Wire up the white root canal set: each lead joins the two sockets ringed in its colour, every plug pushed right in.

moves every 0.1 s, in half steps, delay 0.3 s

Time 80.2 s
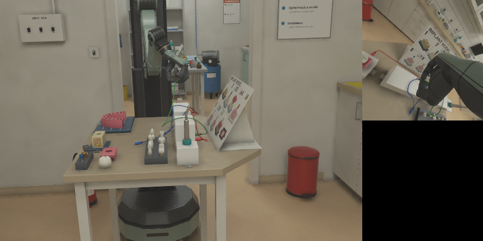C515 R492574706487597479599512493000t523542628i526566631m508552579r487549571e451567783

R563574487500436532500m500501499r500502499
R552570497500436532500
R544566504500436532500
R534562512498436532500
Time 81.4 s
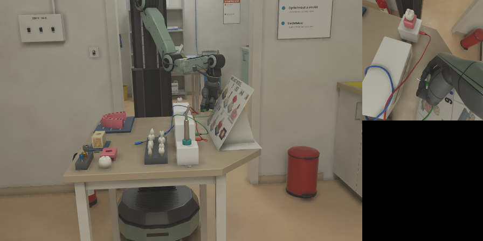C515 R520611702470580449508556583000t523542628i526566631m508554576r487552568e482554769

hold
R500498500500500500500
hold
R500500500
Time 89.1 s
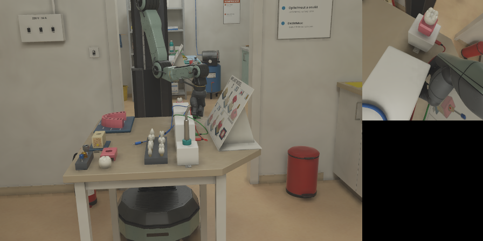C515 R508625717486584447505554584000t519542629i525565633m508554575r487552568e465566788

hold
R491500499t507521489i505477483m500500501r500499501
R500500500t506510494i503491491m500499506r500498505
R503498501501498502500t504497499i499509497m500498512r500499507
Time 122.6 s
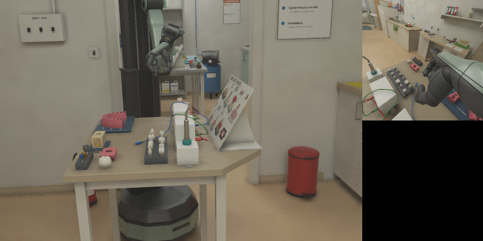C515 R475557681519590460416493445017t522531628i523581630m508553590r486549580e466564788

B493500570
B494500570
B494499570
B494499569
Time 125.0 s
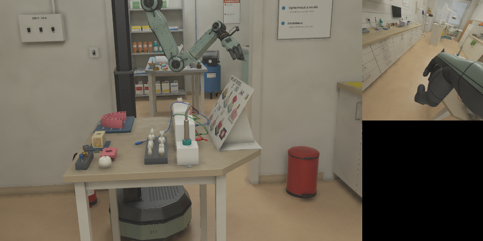C515 R583557793544590496505493400017t522531628i523581630m508553590r486549580e487564839

B500500503
B505500500
B514500499
R504502501 B525500499
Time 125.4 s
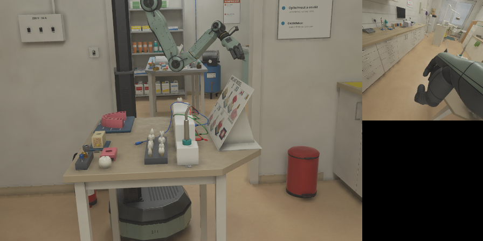C515 R584557799544590498509493401017t522531628i523581630m508553590r486549580e486564841

B534500498
B542500498
B548500498
B553500499
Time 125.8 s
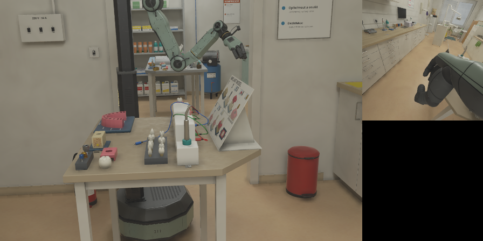C515 R589556800545589498509493401017t522531628i523581630m508553590r486549579e492564843

B557500499
B558500500
B557500500
B554500500
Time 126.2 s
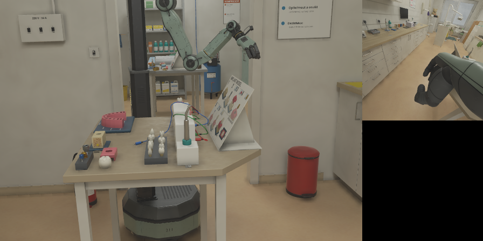C515 R610557804544590498509493401017t522531628i523581630m508553590r486549579e513564847

B551500500
B545500500
B538500500
B530500500
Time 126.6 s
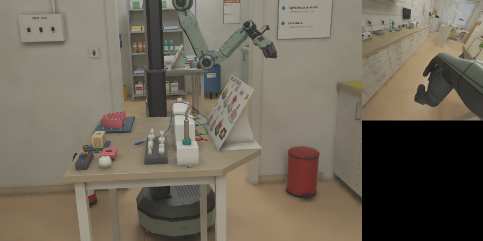C515 R633557809544590498509493401017t522531628i523581630m508553590r486549580e538564851

B520500500
B510500500
B503500499
B503500496
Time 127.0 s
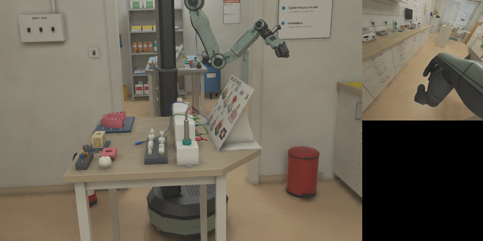C515 R652557812544590498509493401017t522531628i523581630m508553590r486549580e555564855

B506500492
B510500487
B513499481
B516499476
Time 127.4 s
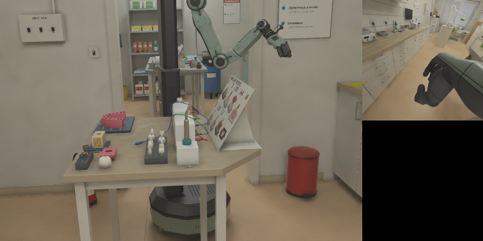C515 R655557812544590497508493401017t522531628i523581630m508553590r486549580e558564855

R499500496 B519499473
B522499469
B525499464
B528499461
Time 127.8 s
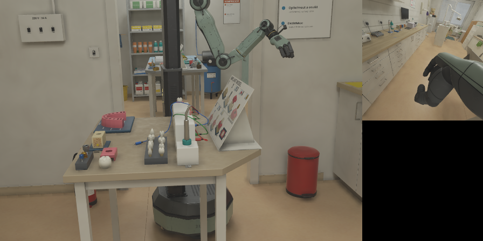C515 R658557804544590495503493400017t522531628i523581630m508553590r486549580e563564853

B530498457
B533498453
B535498451
B537498448
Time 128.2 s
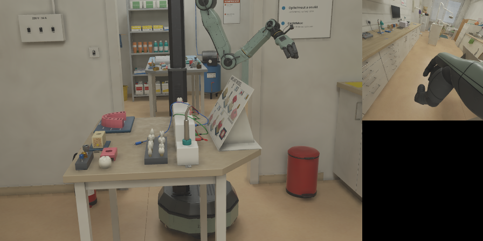C515 R661557791544590491493493400017t522531628i523581630m508553590r486549580e573564847

B539498445
R499500498 B541497442
B542497439
B544497438
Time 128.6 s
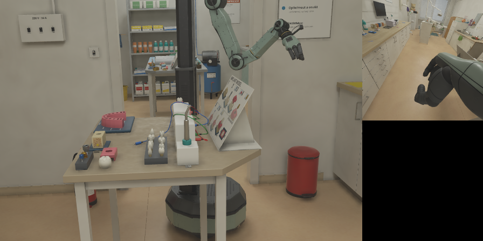C515 R664557766541590483476493403017t522531628i523581630m508553590r486549580e586564838

B545497437
B546497434
B547497433
B548497433
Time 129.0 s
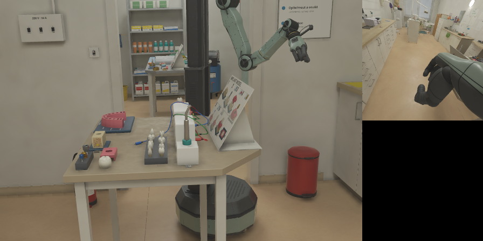C515 R662557738537590476458493409017t522531628i523581630m508553590r486549580e599564824

B548496432
B548496431
B548496433
B548497434
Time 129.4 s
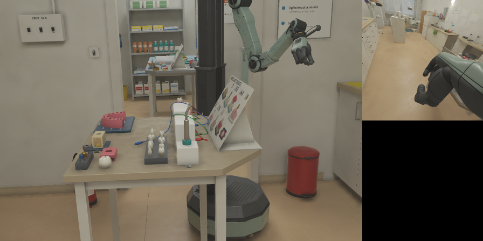C515 R655557708531590469440493420017t522531628i523581630m508553590r486549580e611564805

B547497434
B546496433
B545496434
B544497438
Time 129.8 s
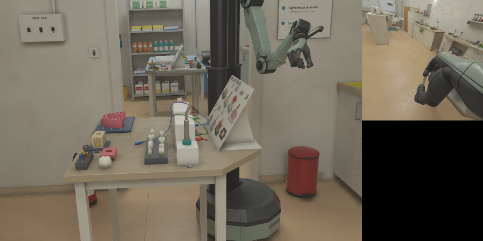C515 R640557680524590463424493435017t522531628i523581630m508553590r486549580e618564785

B543497441
B542497442
B540497444
R500500500 B538497448
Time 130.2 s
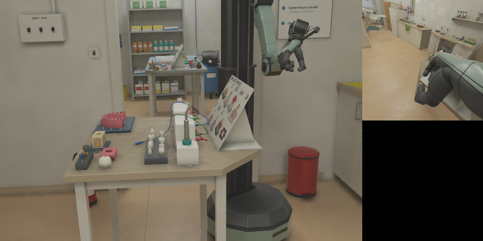C515 R621557657516590459413493452017t522531628i523581630m508553590r486549580e621564764

B535498452
B533498456
B531498459
B529498463
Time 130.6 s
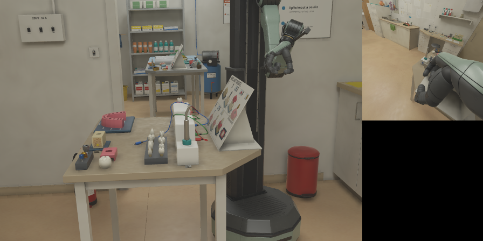C515 R600557640508590456405493469017t522531628i523581630m508553590r486549580e620564745

B526499467
R502500499 B523499472
B520499475
B517499478
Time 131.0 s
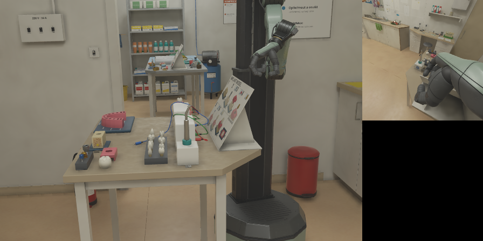C515 R581557630501590456402493483017t522531628i523581630m508553590r486549579e616564731

B514499482
B511499485
B508499489
B505499493
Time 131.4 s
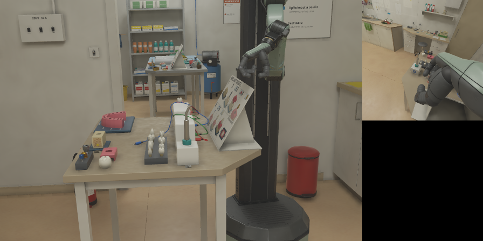C515 R570557624497590456401493492017t522531628i523581630m508553590r486549580e614564721

hold
B503499498
B508499498
R502500499 B515499499
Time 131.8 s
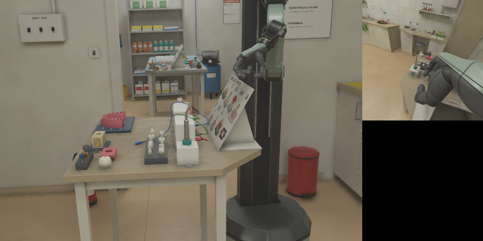C515 R566557622496590456400493495017t522531628i523581630m508553590r486549580e612564718

B521499503
B527500507
R501502496 B533500510
B538500510
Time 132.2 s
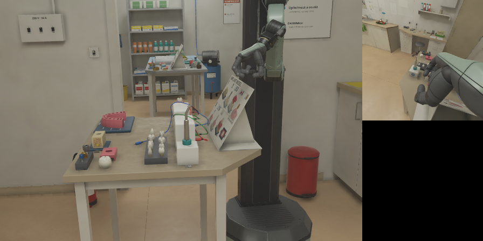C515 R564556620495589456400493497017t522531628i523581630m508553590r486549579e612564714

B543501509
B547501510
B551501508
B554502507
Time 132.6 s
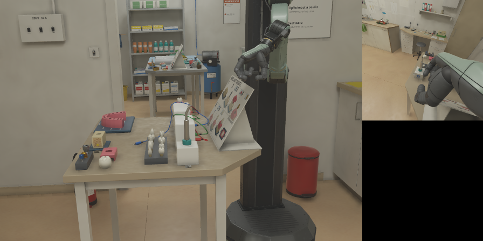C515 R565557606495590456400493497017t522531628i523581630m508553590r486549580e614564700

B557502507
B560502504
B562502502
B563502501
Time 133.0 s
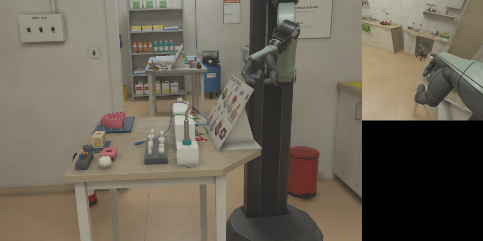C515 R570557582495590456400493496017t522531628i523581630m508553590r486549580e617564678

B563502500
B564502499
B563501498
B562501497
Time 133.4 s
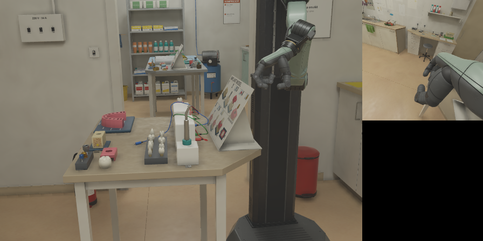C515 R575557555496590456400493495017t522531628i523581630m508553590r486549580e622564651

B560501498
B558501498
B554501498
B551501498
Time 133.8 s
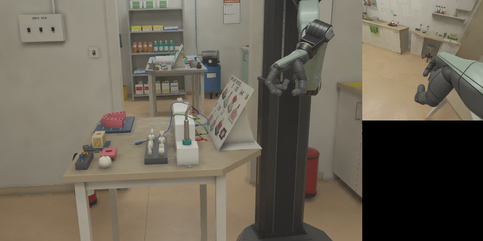C515 R579557530496590456400493495017t522531628i523581630m508553590r486549580e626564623

B547501498
B543501498
B538501498
B532500498
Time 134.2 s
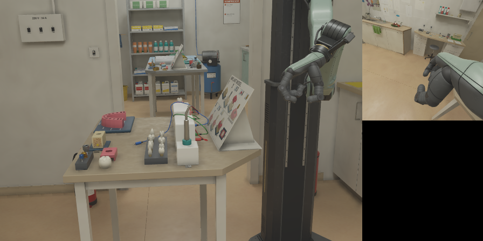C515 R583557505496590456400493495017t522531628i523581630m508553590r486549580e630564598

B527500497
B521500498
B515500499
B509500500
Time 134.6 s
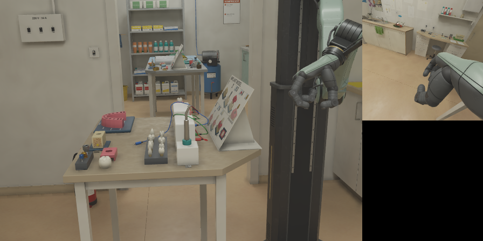C515 R587557485496590456400493495017t522531628i523581630m508553590r486549580e633564581

hold
B501500498
B502500493
B503500487
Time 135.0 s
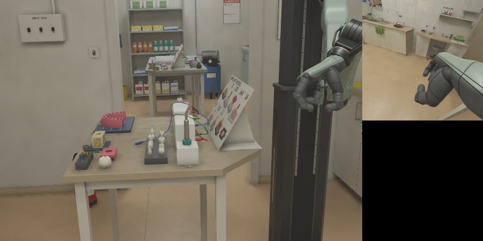C515 R587557478496590456400493496017t522531628i523581630m508553590r486549579e634564574

B504500481
B505500475
R498500501 B507500469
B508500464
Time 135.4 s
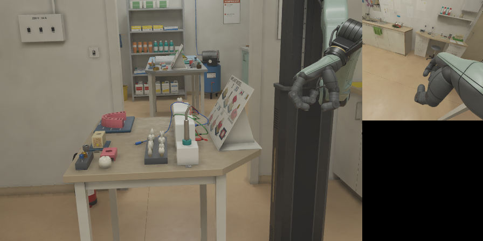C515 R584557479495590456400493497017t522531628i523581630m508553590r486549579e632564574

R498500501 B508500459
B509500455
B511500451
B511500446
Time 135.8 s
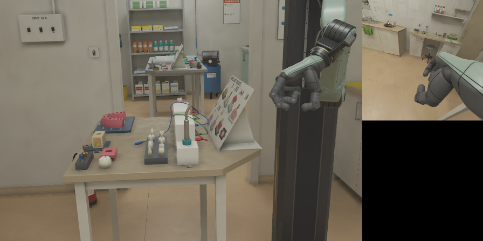C515 R570557482491590457400493507017t522531628i523581630m508553590r486549579e627564572

B512500442
R499500503 B513500440
B513500436
B513499433
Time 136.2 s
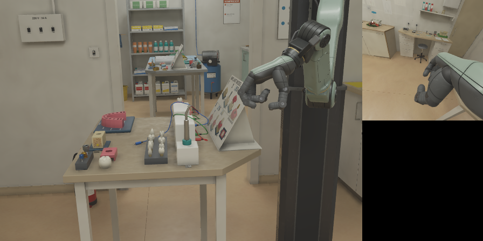C515 R549557489484590459403493522017t522531628i523581630m508553590r486549580e619564570

B514499432
B515499431
B515499430
B515499429
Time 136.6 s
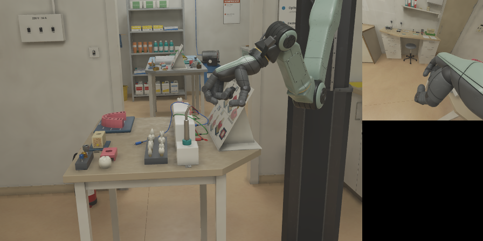C515 R527557501478590462408493537017t522531628i523581630m508553590r486549580e608564569

B514499430
B514499430
B514499432
B514499433
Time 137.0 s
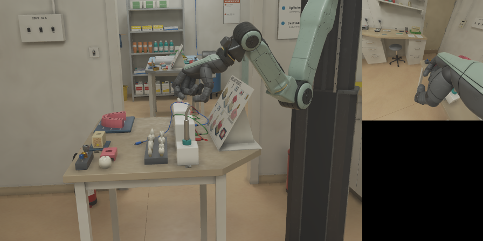C515 R500557524469590468419493558017t522531628i523581630m508553590r486549580e596564570

B514499435
B513499438
B513499441
B512499444
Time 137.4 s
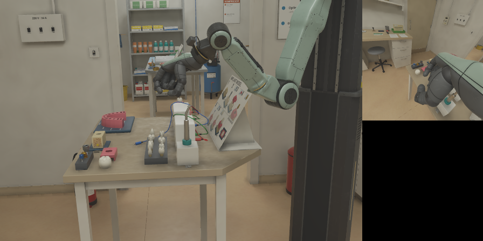C515 R483557546464590474431493572017t522531628i523581630m508553590r486549580e584564574

B511499448
B510500453
B509500458
B508500462
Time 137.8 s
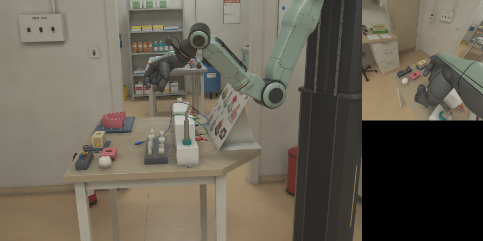C515 R469557574459590482447493585017t522531628i523581630m508553590r486549580e575564580

B507500466
R499500498 B506500472
B505500477
B504500483
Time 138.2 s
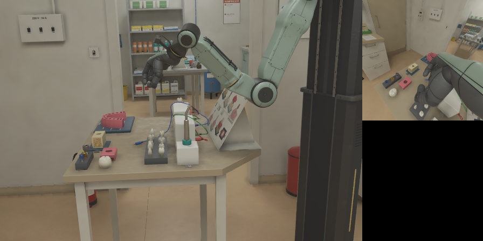C515 R463557593457590488459493591017t522531628i523581630m508553590r486549580e569564585

R501498497 B503500489
B501500494
hold
hold
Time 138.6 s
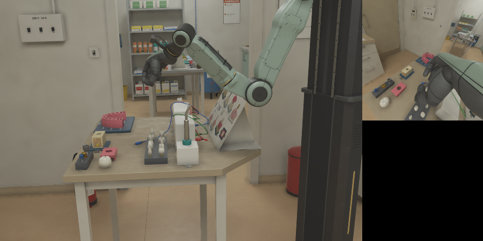C515 R460557604457590491466493594017t522531628i523581630m508553590r486549580e566564588

hold
hold
hold
R492514513501500497500
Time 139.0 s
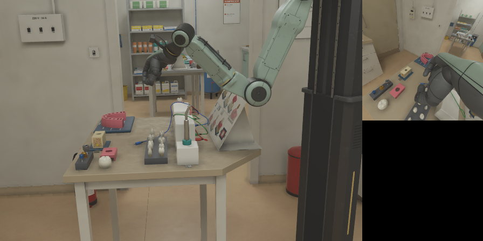C515 R460557606456590492467493594017t522531628i523581630m508553590r486549580e566564588

R484530529502500493500
R474548547502498489500
R464564561501498485500
R461574571502498482500
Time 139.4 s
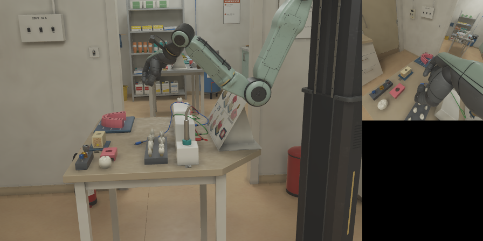C515 R460558607457590492467493594017t522531628i523581630m508553590r486549580e566564589

R460578575505498484500
R465582576503498484500
R470584574503498484500
R472584573505498484500
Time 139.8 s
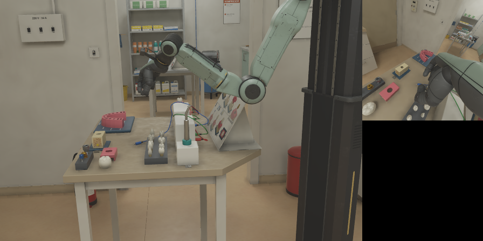C515 R453572620468594492465496594017t522531628i523581630m508553590r486549580e561562593

R474588572506496485500
R479590569504496488500
R489590565502500489500
R496584556503502490500
